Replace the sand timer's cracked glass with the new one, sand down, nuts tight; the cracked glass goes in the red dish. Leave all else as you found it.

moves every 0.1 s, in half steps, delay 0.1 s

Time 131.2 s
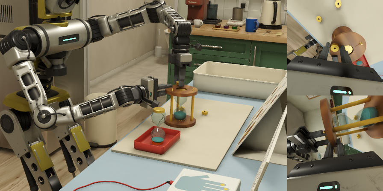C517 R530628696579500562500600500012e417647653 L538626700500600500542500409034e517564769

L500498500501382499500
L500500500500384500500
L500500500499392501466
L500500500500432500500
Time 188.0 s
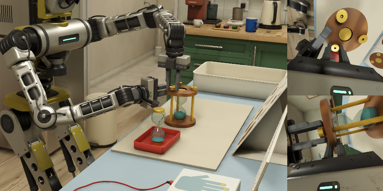C517 R530628696579500562500600500012e418647653 L531625681500600500586500450024e514567752

L501500501500618500500
L501500501499618501500
L501500501499618501500
L501500501500618500500
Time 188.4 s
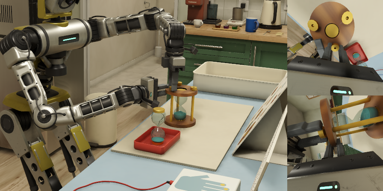C517 R530628696579500562500600500012e418647653 L531625681500600500515500401024e515570752

L500500500500618500500
L501500501500618500500
L501500501499618501500
L501500501499618501500
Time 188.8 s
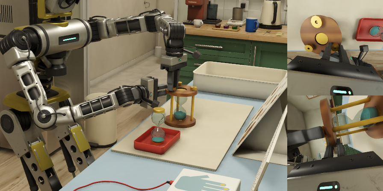C517 R530628696579500562500600500012e418647653 L531625681500600500432500426024e515572752

L501500501499618501500e501502501
L501500501500618500500
L501500501500618500500
L501500501500618500500
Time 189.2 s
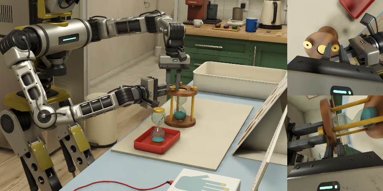C517 R530628696579500562500600500012e418647653 L531625681500600500400500506024e516573752

L501500501500618500500
L501500501499618501500
L501500501499618501500
L501500501500618500500
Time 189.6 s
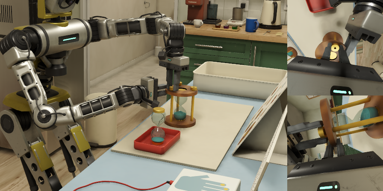C517 R530628696579500562500600500012e417647653 L531625681500600500442500582024e516575752

L503500500500618500500
L503500500500618500500
L503500500500618500500
L503500500499618499500
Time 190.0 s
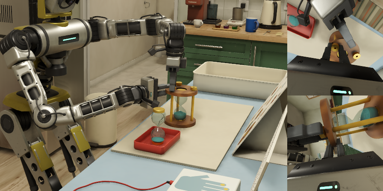C517 R530628696579500562500600500012e418647653 L531625681500600500527500596024e516577752

L503500500499618499500e500496503
L503500500500614500500
L503500500500578500500
hold
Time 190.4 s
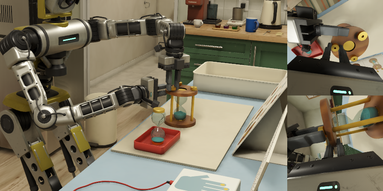C517 R530628696579500562500600500012e418647653 L531625681500600500590500544024e516577752

L501500501500506500500
hold
hold
L503500500500498500510
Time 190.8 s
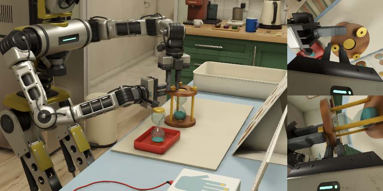C517 R530628696579500562500600500012e418647653 L531625681500600500593500537024e516577752

hold
hold
hold
L497500500500496500500
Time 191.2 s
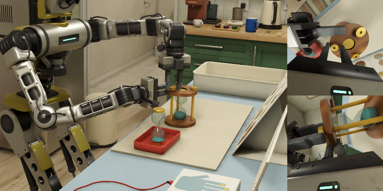C517 R530628696579500562500600500012e418647653 L531625682500600500593500538034e516577752

L497500500500460500500
L500500500500414500500
L500500500500388500500
L500500500500382500500
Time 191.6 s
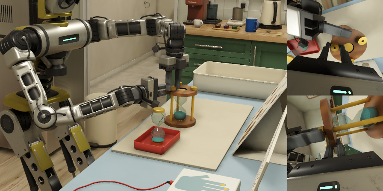C517 R530628696579500562500600500012e418647653 L531625682500600500569500573034e516577752

L500500500500382500500
L500500500500382500500
L500500500500382500500
L500500500500382500500
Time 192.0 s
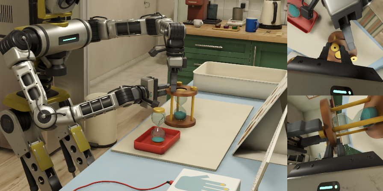C517 R530628696579500562500600500012e418647653 L531625682500600500486500599034e516576752

L500500500500382500500
L500500500501382499500e497486500
L500500500501382499500
L499498499500382500500
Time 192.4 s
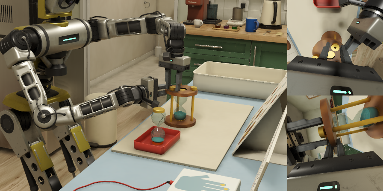C517 R530628696579500562500600500012e417647653 L531625682500600500414500551034e516575752

L499500499500382500500
L500500500500382500500
L500500500500384500500
L501500501500384500500
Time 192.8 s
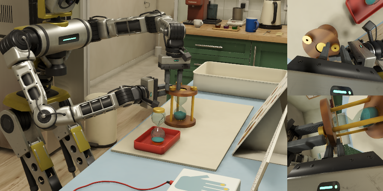C517 R530628696579500562500600500012e417647653 L531625681500600500406500466034e516573752

L500500500501382499500
L500500500501382499500
L500500500500382500500
L500500500500382500500e497486500
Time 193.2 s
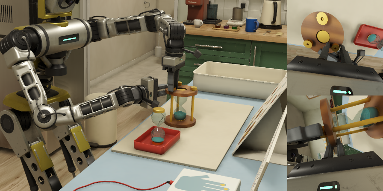C517 R530628696579500562500600500012e417647653 L531625681500600500467500405034e515572752

L500500500500382500500
L499498499500382500500
L500500500500382500500
L500500500500382500500
